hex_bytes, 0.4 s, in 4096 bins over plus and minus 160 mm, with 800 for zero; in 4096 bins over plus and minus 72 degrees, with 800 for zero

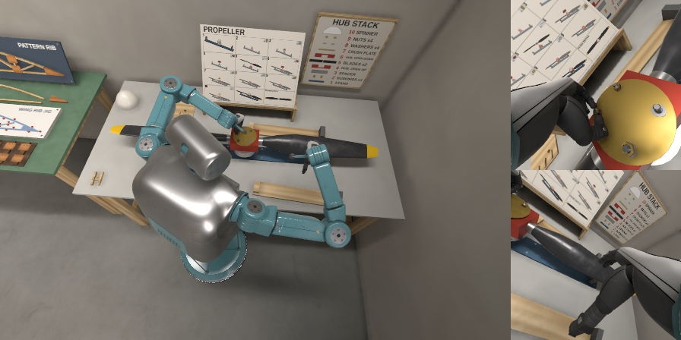R 268 906 549, 0 100 0, 31 0 95, 96, tips 15 -22 118, 21 115 118, 4 117 120. L -44 1031 796, 0 100 0, -32 0 -95, 8, tips 18 -30 106, 18 -64 108, 7 -43 74. Base. Camera 1199, 4 88 47, 100 -4 0

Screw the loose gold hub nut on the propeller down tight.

8008008008008008000008008008008008008008008008008107FD7F78028077F9FF18017C1800807838806800800800800800800
